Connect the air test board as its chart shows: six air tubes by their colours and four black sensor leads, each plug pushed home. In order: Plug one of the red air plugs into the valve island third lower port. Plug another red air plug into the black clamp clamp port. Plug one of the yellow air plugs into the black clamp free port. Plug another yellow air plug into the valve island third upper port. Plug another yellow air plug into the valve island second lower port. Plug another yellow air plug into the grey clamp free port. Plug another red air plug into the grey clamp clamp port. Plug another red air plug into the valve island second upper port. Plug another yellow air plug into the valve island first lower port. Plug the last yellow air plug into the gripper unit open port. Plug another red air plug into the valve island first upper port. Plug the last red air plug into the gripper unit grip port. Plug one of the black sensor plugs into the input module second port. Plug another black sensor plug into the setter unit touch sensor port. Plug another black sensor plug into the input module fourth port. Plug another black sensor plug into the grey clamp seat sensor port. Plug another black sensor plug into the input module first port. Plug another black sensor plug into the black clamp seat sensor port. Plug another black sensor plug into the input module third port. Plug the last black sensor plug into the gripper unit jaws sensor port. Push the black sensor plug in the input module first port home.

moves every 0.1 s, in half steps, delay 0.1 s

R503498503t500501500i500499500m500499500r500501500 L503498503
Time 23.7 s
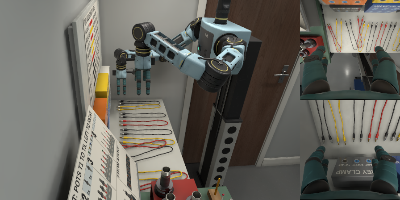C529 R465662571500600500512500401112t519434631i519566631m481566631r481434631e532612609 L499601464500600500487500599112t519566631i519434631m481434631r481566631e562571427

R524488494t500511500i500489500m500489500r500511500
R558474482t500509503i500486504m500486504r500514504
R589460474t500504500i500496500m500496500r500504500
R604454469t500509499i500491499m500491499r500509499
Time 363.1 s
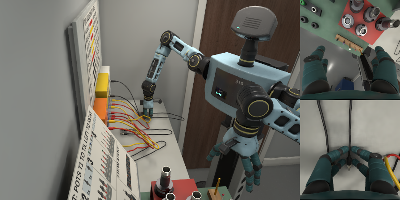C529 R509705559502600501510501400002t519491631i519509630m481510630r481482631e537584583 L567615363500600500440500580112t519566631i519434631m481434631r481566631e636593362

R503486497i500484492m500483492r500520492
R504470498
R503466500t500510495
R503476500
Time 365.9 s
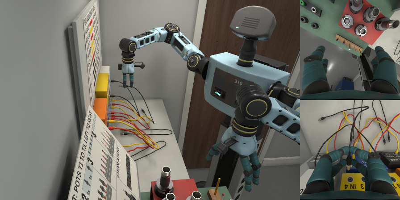C529 R477635529500600500514500401000t519492630i519506629m481509630r481485631e535574579 L567615364500600500440500580112t519566631i519434631m481434631r481566631e636593362

R454508495
R471506496
R487504499
hold
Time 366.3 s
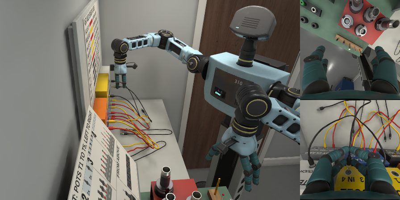C529 R468636528500600500518500402000t519492630i519506629m481509631r481485631e528582576 L567615364500600500440500580112t519566631i519434631m481434631r481566631e636593362

hold
hold
hold
hold
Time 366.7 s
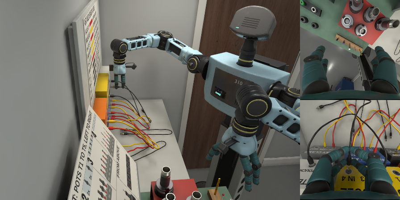C529 R468636528500600500518500402000t519492630i519506629m481509631r481485631e527583576 L567615364500600500440500580112t519566631i519434631m481434631r481566631e636593362

hold
R506498502
hold
hold
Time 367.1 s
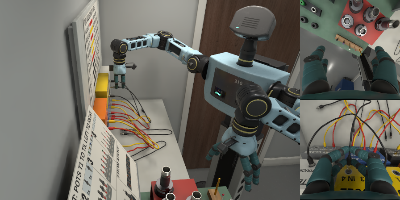C529 R468636528500600500518500402000t519492630i519506629m481509631r481485631e528583576 L567615364500600500440500580112t519566631i519434631m481434631r481566631e636593362

hold
R504500501
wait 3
R502498501499498502500
R497498500499498504500
R493498499499500507500
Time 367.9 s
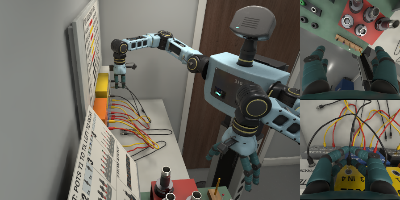C529 R467636528499600500518500402000t519492630i519506629m481509631r481485631e528583576 L567615364500600500440500580112t519566631i519434631m481434631r481566631e636593362

R493500499499500507500
R490502499
R490504499
R492504501
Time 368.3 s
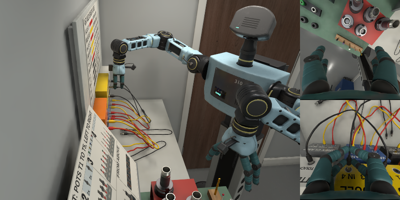C529 R465636527496600499518500402000t519492630i519506629m481509631r481485631e528583576 L567615364500600500440500580112t519566631i519434631m481434631r481566631e636593362

R494502500
hold
hold
hold
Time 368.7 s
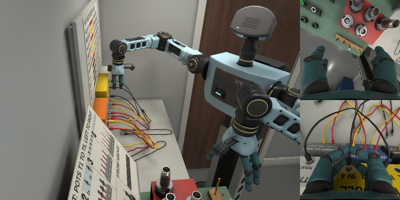C529 R464637527496600499518500402000t519492630i519506629m481509631r481485631e526584575 L567615364500600500440500580112t519566631i519434631m481434631r481566631e636593362

hold
R499500502t500511495i500485492m500482491r500519492
R497500500t500514493i500480489m500477487r500524488
R494500500t500515493i500480488m500476487r500525488
R490500499
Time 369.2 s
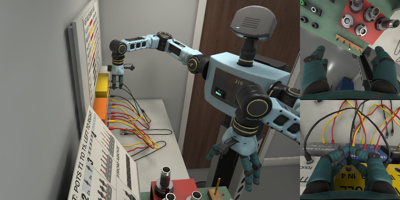C529 R464637527496600499518500402000t519492630i519505629m481509630r481485631e526584575 L567615364500600500440500580112t519566631i519434631m481434631r481566631e636593362

R487500499
R486500501499500502500i500480488
R484500500
R483502498
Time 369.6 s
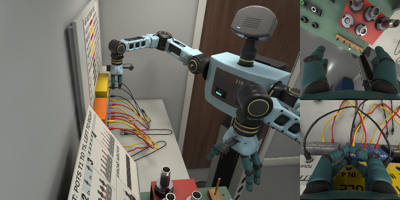C529 R463637527496600499518500402000t519493630i519505629m481509630r481486631e525583574 L567615364500600500440500580112t519566631i519434631m481434631r481566631e636593362

R480502498
R480502498
hold
R484502500
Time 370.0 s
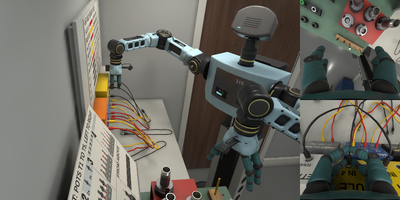C529 R462637527496600499518500402000t519493630i519505629m481509630r481486631e524581572 L568615364500600500440500580112t519566631i519434631m481434631r481566631e636593362

hold
hold
R494500500
R502500501t499508496i500488493m500484492r500518492
R504500501t499496499i500503499m500500498r500505498
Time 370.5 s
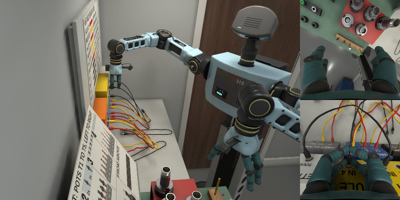C529 R462637527496600499518500402000t519493630i519505629m481509630r481486631e524581573 L568615364500600500440500580112t519566631i519434631m481434631r481566631e636593362

R504496501t500488501i500514502m500511501r500495500
R511486502t500486501i500516502m500512500r500494500
R523472504i500515502m500512501r500494500
R542464510500504500500t500496501i500507501m500506501e524502521
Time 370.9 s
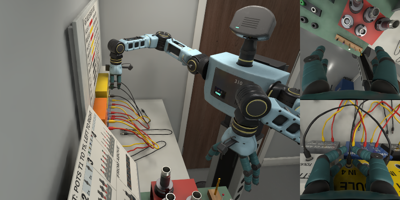C529 R462636527496600499518500402019t519481631i519517631m481518631r481481631e526584575 L566615364500600500440500580112t519566631i519434631m481434631r481566631e636593362

R558464519501510498500m500502500r500499500
R570468527501516498500
R587474544500526497500m500499500
R606484561500540494500
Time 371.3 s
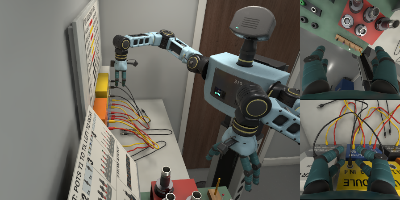C529 R471630530495600499512500401026t519479631i519521631m481521631r481479631e535577580 L567615364500600500440500580112t519566631i519434631m481434631r481566631e636593362

R609508582498560493500
R600534598498578493500
R584560608497590492500
R570576612497596492500
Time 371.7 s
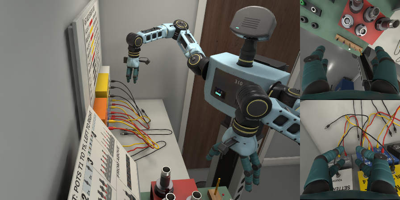C529 R488632544497600500476499403025t519480631i519521631m481521631r481479631e556566584 L567615364500600500440500580112t519566631i519434631m481434631r481566631e636593362

R558586610497594492500e561470495
R554590603498588493500e542478494
R545594588498574496500e520488496
R537598570500560497500
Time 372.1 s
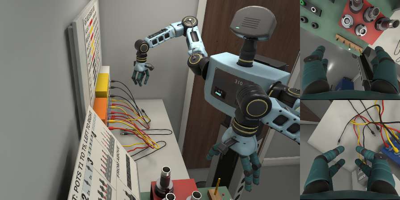C529 R497645560501600498434499425025t519480631i519521631m481521631r481479631e564563584 L567615364500600500440500580112t519566631i519434631m481434631r481566631e636593362

R527602551500542497500
R519602536501526498500
R513602522500516500500
R508600515502510501500e446526504
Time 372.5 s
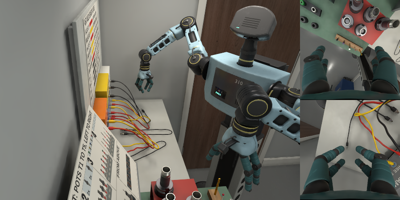C529 R502663570502600496415500448025t519480631i519521631m481521631r481479631e562564585 L567615364500600500440500580112t519566631i519434631m481434631r481566631e636593362

R508600509500508500500e441530501
R508600509500506500500e441538501
R508600509502506501500
R506598511502506501500
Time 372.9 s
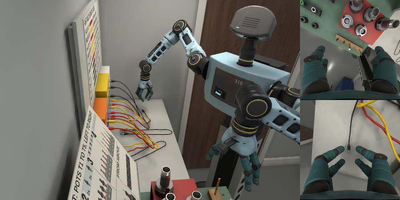C529 R503681572502600496412500453025t519480631i519521631m481521631r481479631e553570585 L567615364500600500440500580112t519566631i519434631m481434631r481566631e636593362

R505574507
R505542504
hold
hold
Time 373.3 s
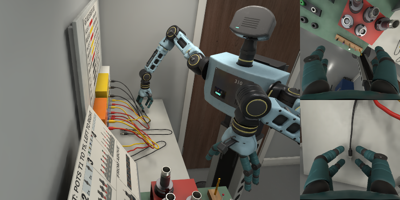C529 R503695574502600496410500456025t519480631i519521631m481521631r481479631e545577585 L566615364500600500440500580112t519566631i519434631m481434631r481566631e636593362

hold
R501498498
R503506497
R504526493500498500500
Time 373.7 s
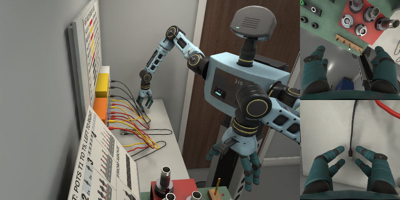C529 R504695574502600497410500456025t519480632i519521631m481521631r481479631e545577585 L567615364500600500440500580112t519566631i519434631m481434631r481566631e636593362

R506542490500496500500
R506550490
R507546492
R505540494
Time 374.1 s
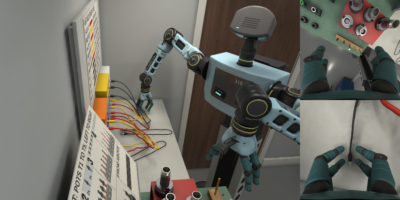C529 R504702572502600497411500454025t519480631i519521631m481521631r481479631e540582585 L567615364500600500440500580112t519566631i519434631m481434631r481566631e636593362

R505532497
R504520498
Rr500500501
R503516500498498499500
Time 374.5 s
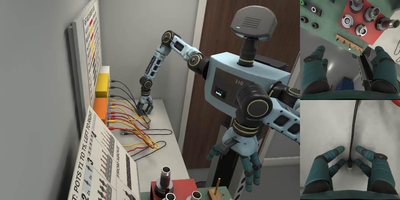C529 R504706572501600497411500454025t519480631i519521631m481520630r481480630e539584584 L567615363500600500440500580112t519566631i519434631m481434631r481566631e636593362

Rt500499500
Ri500499500m500500501
Rt500502500i500497500m500499501r500500501
Rt500505500i500495500m500491501r500509501
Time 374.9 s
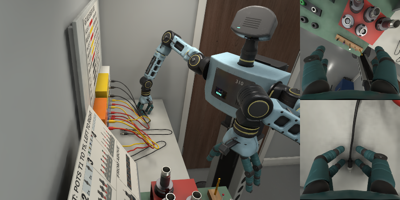C529 R504706572501600498411500454025t519480631i519521631m481520630r481480630e539584584 L567616363500600500440500580112t519566631i519434631m481434631r481566631e636593362

hold
Rt500505500i500495500
Rt500505500i500495500m500494500r500506500
Ri500495500m500493499r500507499
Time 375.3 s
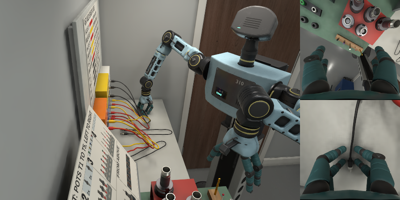C529 R505705572501600498411500454016t519485631i519517631m481518632r481481632e539584584 L567616363500600500440500580112t519566631i519434631m481434631r481566631e636593362

Rt500501499i500498499m500495498r500505498
Rt500506498i500491497m500487496r500513496
Rt500510496i500484493m500480492r500521492
Rt500512495i500482491m500479491r500523491
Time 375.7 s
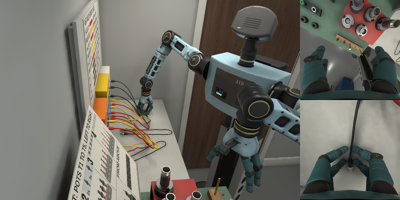C529 R505706572501600499411500454004t519490630i519510630m481511630r481484630e539584584 L567616363500600500440500580112t519566631i519434631m481434631r481566631e636593362

Rt500509496i500486493
R498512499
R498508499m500484493
R498502499
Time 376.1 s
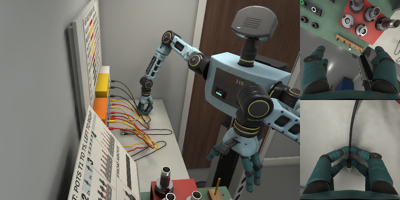C529 R505706572501600498411501454000t519492629i519508629m481510629r481485630e539584584 L567615363500600500440500580112t519566631i519434631m481434631r481566631e636593362

R498496499
R498484499
R501470498
R503468500i500486493m500483492
